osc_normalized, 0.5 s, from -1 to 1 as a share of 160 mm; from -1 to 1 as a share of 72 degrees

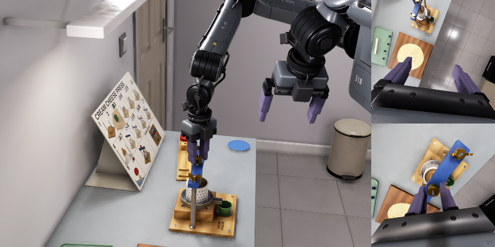R 495 -178 206, 0 1 -100, -89 -46 0, 32. L 379 173 504, 1 -35 -94, -99 9 -4, 94. Base. Camera 729 1018 907, -14 -89 -44, -99 15 3

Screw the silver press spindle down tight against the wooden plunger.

[-0.005, 0.000, -0.017, 0.000, 0.000, 0.000, 0.76, 0.000, 0.000, 0.000, 0.000, 0.000, 0.000, -1.00, 0.000, 0.000, 0.000]
